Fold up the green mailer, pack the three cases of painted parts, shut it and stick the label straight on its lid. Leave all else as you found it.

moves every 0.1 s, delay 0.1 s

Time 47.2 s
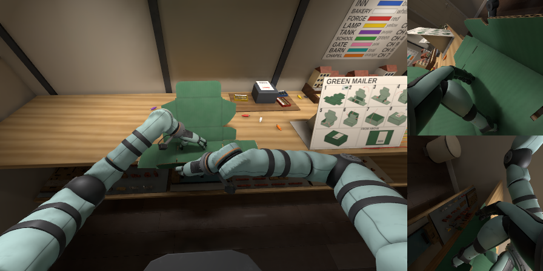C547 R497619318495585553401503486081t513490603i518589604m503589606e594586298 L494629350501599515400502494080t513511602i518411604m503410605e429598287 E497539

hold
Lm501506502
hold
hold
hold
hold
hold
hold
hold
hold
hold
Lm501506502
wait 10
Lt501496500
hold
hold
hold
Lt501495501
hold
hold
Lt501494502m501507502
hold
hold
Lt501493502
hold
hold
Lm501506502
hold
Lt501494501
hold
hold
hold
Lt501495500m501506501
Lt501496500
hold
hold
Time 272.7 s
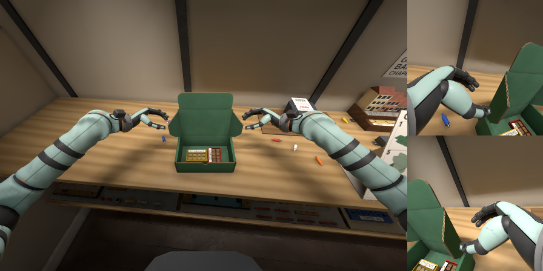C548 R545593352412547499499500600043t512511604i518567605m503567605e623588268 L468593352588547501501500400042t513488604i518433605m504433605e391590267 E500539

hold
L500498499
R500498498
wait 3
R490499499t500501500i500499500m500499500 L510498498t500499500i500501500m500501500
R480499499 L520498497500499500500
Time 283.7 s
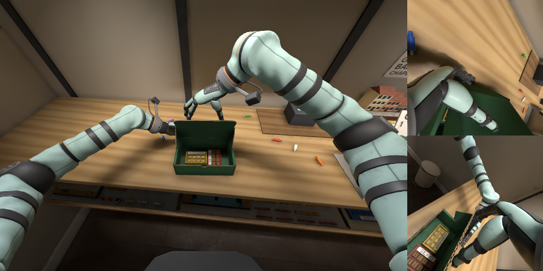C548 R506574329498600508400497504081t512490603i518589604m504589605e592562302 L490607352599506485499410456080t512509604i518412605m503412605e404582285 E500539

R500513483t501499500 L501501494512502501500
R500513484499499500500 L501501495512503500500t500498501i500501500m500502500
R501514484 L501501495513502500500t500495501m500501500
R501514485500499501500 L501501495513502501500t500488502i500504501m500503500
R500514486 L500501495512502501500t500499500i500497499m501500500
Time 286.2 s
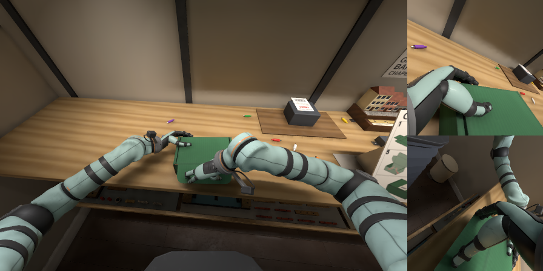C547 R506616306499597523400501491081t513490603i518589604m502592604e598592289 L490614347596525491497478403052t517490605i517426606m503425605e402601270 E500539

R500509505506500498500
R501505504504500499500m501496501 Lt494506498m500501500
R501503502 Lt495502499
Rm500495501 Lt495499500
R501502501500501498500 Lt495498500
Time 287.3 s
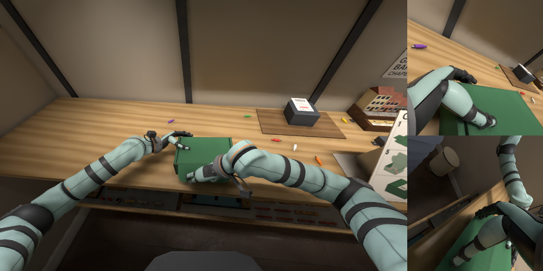C547 R506619308499595531400502491081t513489603i518589604m504591605e598596286 L490614347596525491497477403070t513505604i517422605m503422605e402601270 E500539

Lt494492500
R501496496498501499500 Lt494493500
R501489486494501499500m499495501 Lt494493500
R501482481490500499500 L500499500497500500500t493494500
R500477482487500499500m500498500 L500497500492500500500
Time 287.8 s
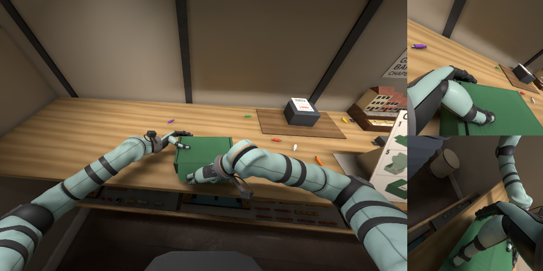C547 R506617304499597526400502491081t513489603i518589604m503586607e598592288 L490614346596525491497476403065t514499604i517422605m503422605e402601270 E500539

R500474487485500500500m500502499 L500496501489500500500t494497500i500497500m500497500
R500473492484500500500m500504499 L500494501487499500500t496499500
R500474496484500500500m500504499 L500494500487499500500t498501501i500497500m500497500
R500476500483500500500e496484510 L500495500487500499500t499501501
R500480504483500500500e494489508 L501495500487500499500t500502501m500499500
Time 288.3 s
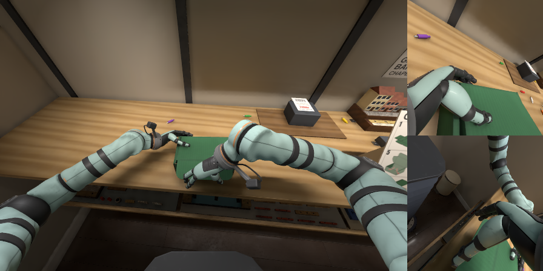C547 R506605298500600501400500491081t513490603i518589604m503588606e598582294 L490612347597522487497457410066t509498604i517419605m503419605e401596273 E500539

R500485506483500500500 L501495500488499500500t501502500
R501490504487500500500 L500495500492499500500t501503500
R501495501 L500497499497500500500t502503499
R501498499498501500500 L501498499t501503499
Lt501503499
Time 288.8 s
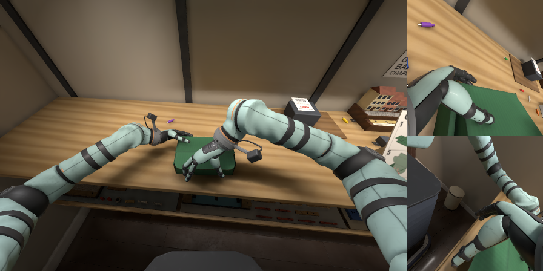C548 R506598299500597476400498491081t513490603i518589604m503589606e596578296 L490611347597518484497442419069t511500605i517419605m503419605e400592276 E500539

R500499499
Lt501502500
hold
R500502502 L501498499499501500500
R500507507499501501500 L503498499
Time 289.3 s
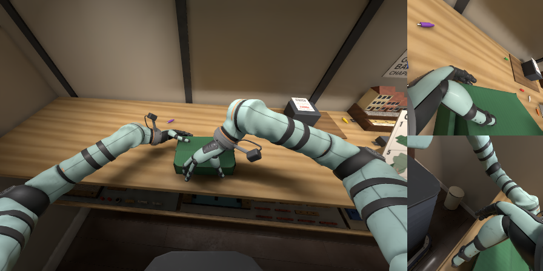C548 R506598300500597475400498492081t513490603i518589604m503589606e596578296 L490611347597518484497442419072t513503604i517419605m503419605e401592277 E500539

R501509511499502501500 L503498499498501500500t499501500
R501508512 L502498500497501500500
R501507512 L501498501495500500500i500499500m500499500
R501508513m499501500 L500497501491499499500
R501509516501501499500 L500497501489499499500
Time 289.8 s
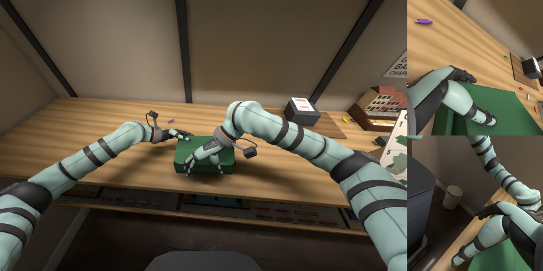C548 R506603305499597474400497493081t513489603i518589604m505589605e595581296 L491610348597517482496437422074t513504605i517418605m504416605e402591279 E500539

R501509519503501499500t499500500 L501497502488499500500m499504501
R501508519507501499500t498500500 L501497501488499500500t498501499m498506501
R501507517512501499500 L501498500490499500500m497507501
R501504515515501500500m496500500 L501498499493499500500t497500500m497507501
R501502513517500500500 L501498499495499500500m497507501
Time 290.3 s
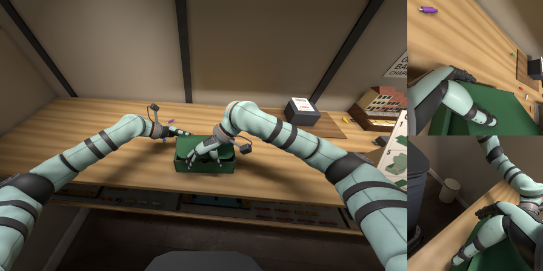C548 R506608315500599485400499493081t513490603i518589604m505590605e593582296 L491609349597512481497423436077t514505604i517418605m505414605e403587282 E500539

R501501510518500499500m496500499
R500501507519501499500 L501499497501500500500t497498500m498506500
R500500504518501499500t501500500e502510494 L501500495506501500500t499495501i500502500m500502500
R501498499517501499500m498500500 L500501494512502501500t498490502i500505501m500503500
R500498496513501500500 L501502493517503501500t497487502i500507501
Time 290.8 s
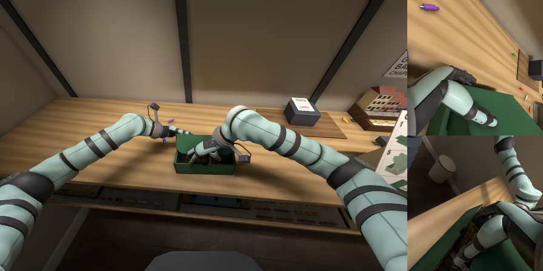C548 R506610321500598521400502493081t512489603i518589604m503589605e595587293 L491609349597512481496424435076t518506604i517419605m503417605e403588281 E500539

R500498496 L501504493519502502500t494490501i500503500m500501500
R500499496499500500500 L501505495518502502500i500502500m500501500
R501498495495500500500t499500500 L502506495517502501500t488494501i500499500
R501498494493501501500m497501500 L502507494516501501500t487502500i500495500
R500498493491501501500 L502507494516500501500t485502500
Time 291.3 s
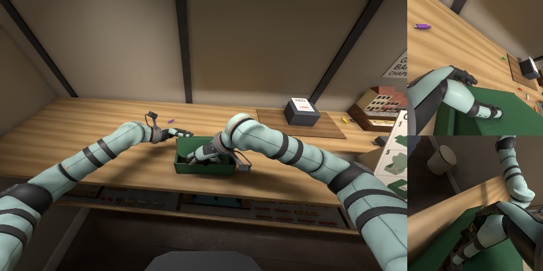C547 R506610319501597526400503492081t514490603i518589604m504589605e596587293 L491610348597519482495447415067t527501605i517423606m503418605e402594276 E500539

R500497493491501501500t498499500 L501506495516500501500t483502499i500498499m500501500
R500498493493501501500 L500503496514501501500t487501499
R500498494496500500500m501500500 L500501496511501500500t489500499
Rm502500500 Lt491500499
R500499498 Li500499500
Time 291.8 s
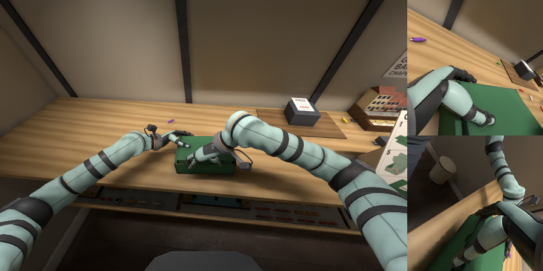C548 R506610316500599514400501493081t512489603i518589604m501590605e596586293 L491613346596524486495467406070t511503604i517420605m503419605e402599272 E500539

Lt496500499
Rt501500500 Lt497500500
R501497499 Lt501498500i500502500
R502489500497499500500 L501500501503499500500i500502500m500501500
R502483503494500501500 L501501502505498500500t502498500i500501500
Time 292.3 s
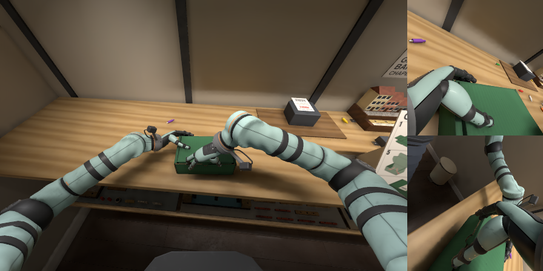C548 R506609315500599513400501493081t513489603i518589604m503590605e596584294 L491613346596524487495469405070t510502604i517420605m503419605e402599271 E500539

R502488512491504502500 L501500501504499500500t501497501
R501496520490508503500 Lt500497501
R501505516494507502500
R501512507 L501499500501500500500
R501515503 L501499499502500500500t499496500
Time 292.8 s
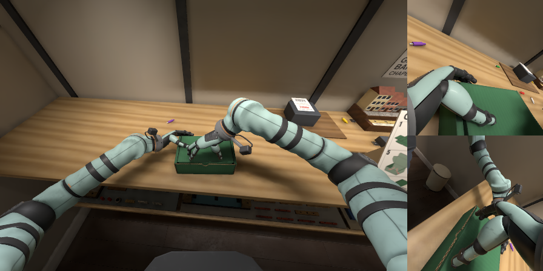C548 R507606322498600500400498500081t513489603i518589604m503590605e595582295 L491614347596524489496473404069t513502604i517420605m503420605e403600271 E500539

R500514502
R500508501
Lt500501500
R501501499
hold
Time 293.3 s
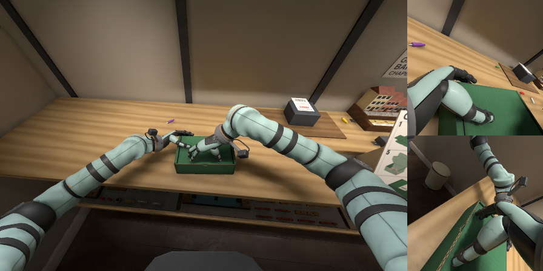C547 R507612323497600501400497501081t513489603i518589604m504590605e594586294 L491614347596525490496475403066t512499605i517420605m503420605e403601271 E500539

hold
R506490500t499508502i500497501m500496501e501496502 L495487502501500502500
R513479501500500497500t500511501i500492501m500491500e506487504 L489476504502500504500t500497500i500504500m500503500
R520476502500500495500t500516501i500489501m500488500 L488475503502501506500t500492500i500509500m500508500
R527479503500500494500t500512500i500488500m500489500 L490478501503502510500t500488500i500513500m500512500
R534483505499500492500t500511500i500489500m500488500 L492482499505503514500t500488500i500511500m500512500
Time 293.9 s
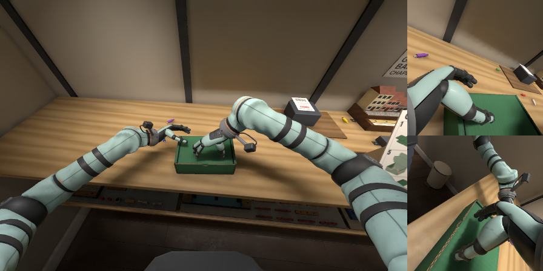C548 R512605324501600501400501501070t513499605i518581606m503583605e598581294 L488607348595530490497476403062t512498605i517424605m503423605e399595272 E500539

R540485507499500490500t500512500i500489500m500488500 L493485497506503516500t500496500i500503500m500501500
R542487508500500489500t500513500i500488500m500488500 L493487497506503517500t501488498i500508499m500504499
R542487508500500489500i500489500m500488500 L494487497506503517500t500498500i500502500m500503500
R542487508499500489500t500503500i500495500m500495500 L494487496506503517500t501493499i500506499m500505499
R542487508499500489500t500502500i500496500m500495500 L493487496506503517500t500503501i500498501m500501501
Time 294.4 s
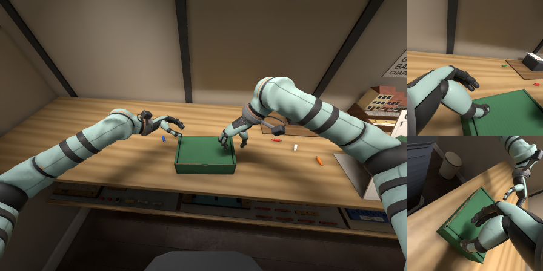C548 R536597329520598500402520501033t513517605i518563606m503563605e610565292 L482600348579560490498487401036t513484604i517437605m503434605e394580277 E500539

R542487508500500489500t500508498i500493498m500497499 L494488496506503517500m500501500
R540488507500500490500t500501500i500498500m500498500 L495488496506503516500
R525493504500500494500t500506499i500495499m500497499 L496492498504502510500
Rt500497501i500502501m500500501
R500498499
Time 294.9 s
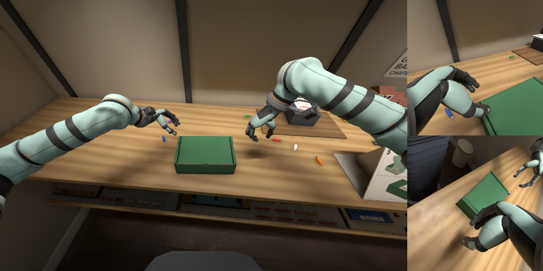C548 R554592333534594500406534501024t513522604i518557605m504559605e614558289 L479596347561579493496495400038t513486605i517435606m503435605e393573280 E500539

R499498499 L500498499
B500500501
B501497508
B502493521
B504488535
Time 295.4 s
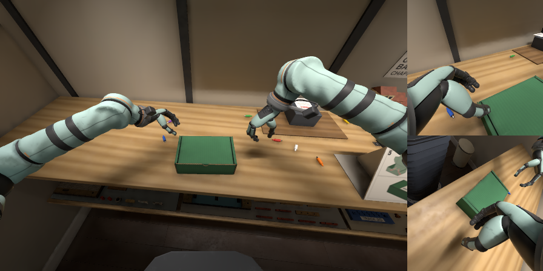C548 R554592333535594500406535501028t513519605i518559605m503560606e615558290 L479595347561579493495495400038t513486605i517435606m503435605e394572279 E500539

B506484548
B508481559
B509478566
B509476570
B509477572
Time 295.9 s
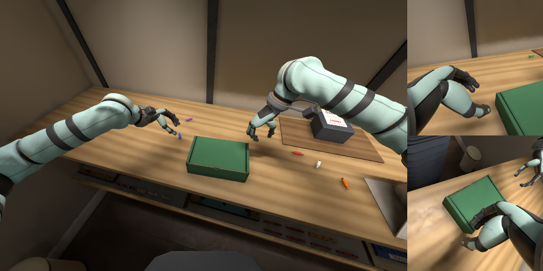C548 R554592333535594500406535501028t513519605i518559605m503560606e614558292 L479596347561579493495495400038t513486605i517435606m503435605e393572277 E500539

B509478570
B508479563
B506482554
B505486543
B504490529
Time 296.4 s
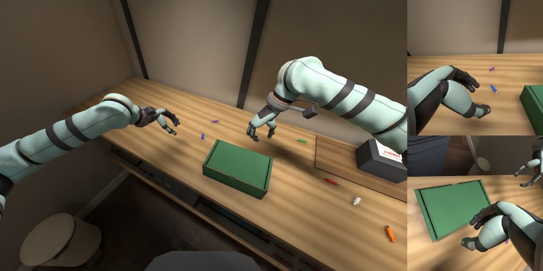C548 R554592333535594500406535501028t513519605i518559605m503560606e614558288 L479596346561579493495495400038t513486605i517435606m503435605e393572280 E500539

B502495514
hold
hold
hold
hold
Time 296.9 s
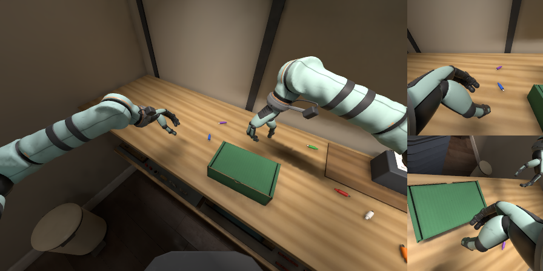C548 R554592332535594500406535501028t513519605i518559605m503560606e615558289 L479595346561579493495495400038t513486605i517435606m503435605e393572280 E500539

hold
E496500
E477500
E445500
E413500
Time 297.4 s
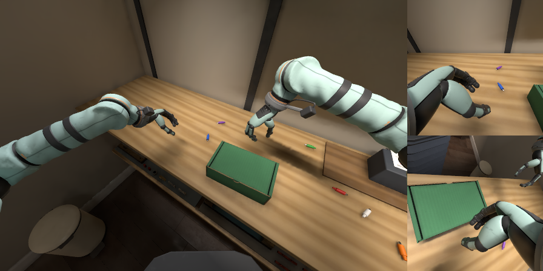C548 R551592334535594501406535499028t513519605i518559605m503560606e613558291 L476596346561579495498495400038t513486605i517435606m503435605e392572277 E498539

E394500
E394500
E414500
E447500
hold
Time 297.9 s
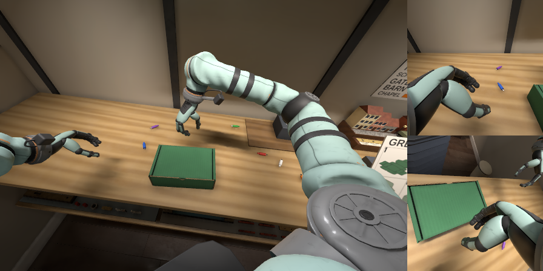C546 R492592342530594519420535451028t513519605i518559605m503560606e567558337 L421596314556579526549495413038t513486605i517435606m503435605e384572212 E468539

hold
hold
hold
hold
hold
R510499510504505496500 L505499502502507503500i500501500
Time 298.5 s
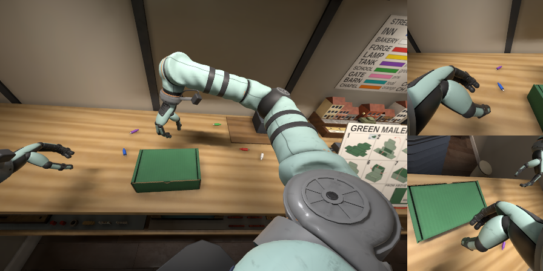C546 R486592341528594520423535447028t513519605i518559605m503560606e561558340 L417596310554579529554495416038t513486605i517435606m503435605e385573206 E465539

R520499520507511492500 L510499504504515506500
R524499524508513491500 L513499505504517506500
R524499525509512491500 L512499506504517506500
R523499524509512491500 L512499506505517506500
R523499524509513490500 L511499505505517506500
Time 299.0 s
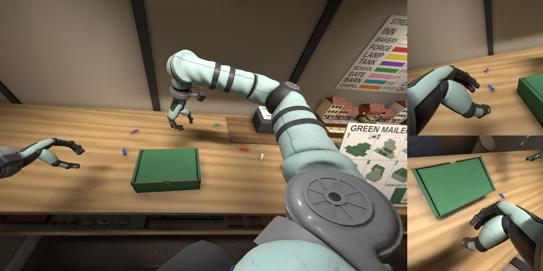C546 R498592355548584525421554471028t513519605i518559606m503560606e566552340 L422596313552583519526506404038t513486605i517436606m503435605e386574211 E465539

R523499524509513490500 L512499505504517506500
R522500524509512491500 L512499505504517507500
R522500525508512491500 L512499505505517507500
R523499525508513490500 L512499505505517506500
R523499524509513490500 L512499505504517506500
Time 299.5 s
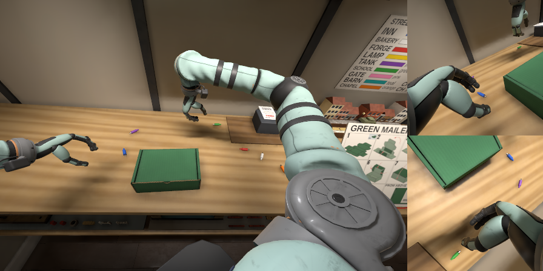C546 R511593369568570522428570500028t513519605i518559606m503560606e567548339 L428597316546588510492515402038t513486605i517436606m503435605e389577218 E465539

R523499524509512491500 L512499505504517506500
R523500525509512491500 L512499505505518506500
R523500525509512490500 L512499505505518506500
R523500524509512490500 L512499505504517507500
R523500524509512491500 L512499504504517507500
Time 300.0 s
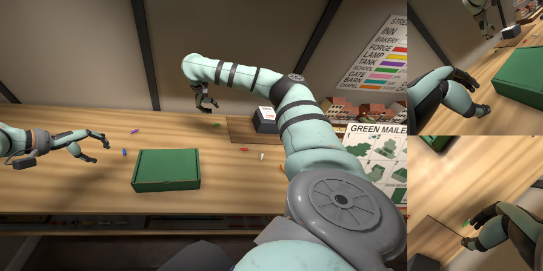C546 R524593383584553514445579527028t513519605i518559606m503560606e565548339 L435597319537593503458520412038t513486605i517436606m503435605e393577228 E465539

R523500525509512491500 L512499504504517507500
R523500525509512490500 L512499504505517506500
R525502523508510490500 L512499504505517506500
R527505521508507490500 L512499505504517506500
R530508520507504489500 L512499504504516507500
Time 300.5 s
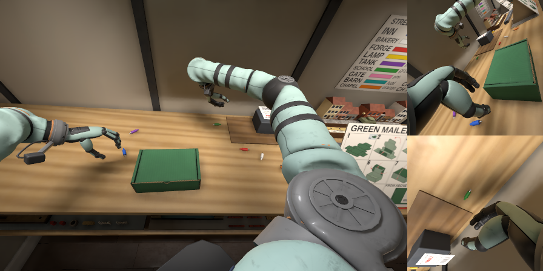C546 R537594396593538503466581547028t513519605i518559606m503560606e562549340 L440598322527596500431520430038t513486605i517436606m503435605e397577236 E465539

R533511518507503488500 L512499504505516507500
R534513517506501488500 L512499504505517506500
R534513517506500488500 L512500504504517506500
R535514516505500488500 L511499504504517507500
R535514516505500488500 L511499503504517507500
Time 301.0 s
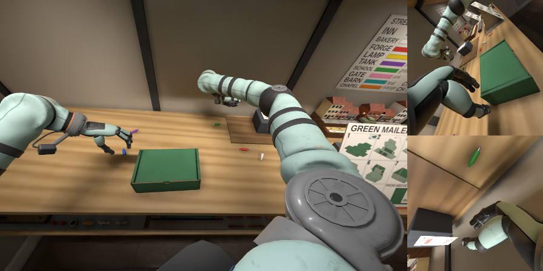C546 R555600407599516501486580558028t513519605i518559606m503560606e562556340 L446598325516599501411515457038t513486605i517436606m503435605e404574246 E465539

R535514516505500488500 L512499503504517506500
R533513514505500489500 L512499504505517506500
R520507508503499493500 L511499504505517507500
L511499503505517507500
L512499502504517507500
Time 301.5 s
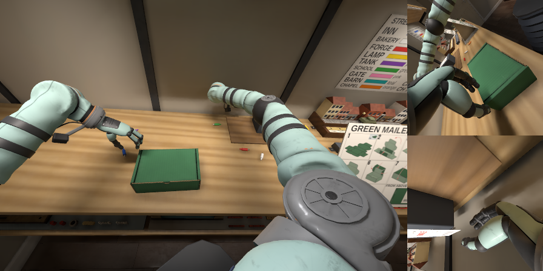C546 R570606414600499501501577564028t513519605i518559606m503560606e559564339 L452599328503600507400504493038t513486605i517436606m503435605e414569256 E465539

L511499502504516506500
L507499501503510503500
R500498498 L502499500501503501500
hold
R500498497501500500500
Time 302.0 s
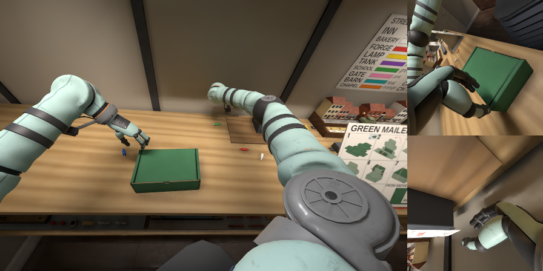C546 R570606414600499501500577564028t513519605i518559606m503560606e559564339 L455599330499599510400498509038t513486605i517436606m503435605e419567260 E465539

R500498497
hold
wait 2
R499497497 L499498497
R498497496
hold
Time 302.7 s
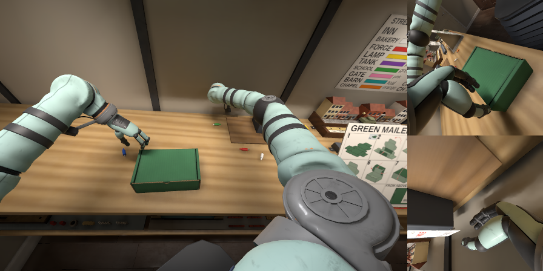C546 R570606414600499501500576564028t513519605i518559606m503560606e559564339 L455599329499599510400498508038t513486605i517436606m503435605e419567260 E465539

hold
hold
R511504499
R521510499
R524511499
